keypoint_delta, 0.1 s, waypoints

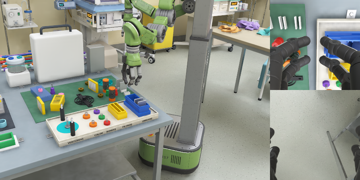R -35 533 2138, 0 100 0, -32 0 -95, 126, tips 18 -74 147, 18 74 147, -18 74 147, -18 -74 147. L -2 540 1229, -1 100 -1, 49 0 -87, 15, tips 19 15 146, 18 -16 146, -18 -15 146, -18 16 146. Base. Camera 650, 1 43 90, 100 -3 0

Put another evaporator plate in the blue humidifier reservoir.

R501499499498501500500501499 L477512560504500499499499507t500500500i500500500m500500500r500499500 B500500500
